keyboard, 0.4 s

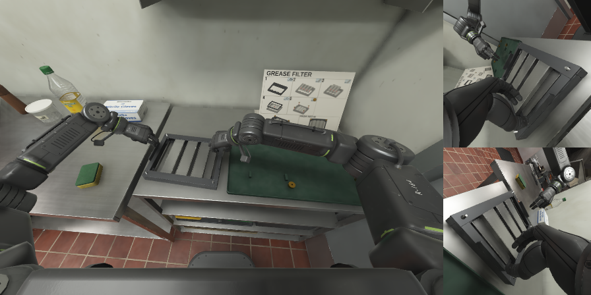R -2 459 365, 5 94 33, -99 0 15, 30, tips 13 18 104, 20 60 105, 6 61 105, -8 34 56, -18 33 50. L -303 471 410, 5 94 33, -99 0 16, 30, tips 12 -18 105, 20 -60 105, 6 -60 105, -8 -34 55, -18 -32 50. Base. Head 0 50. Camera 573, 0 77 63, 100 0 0

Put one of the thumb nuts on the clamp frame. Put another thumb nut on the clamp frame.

R> d1 L> x1
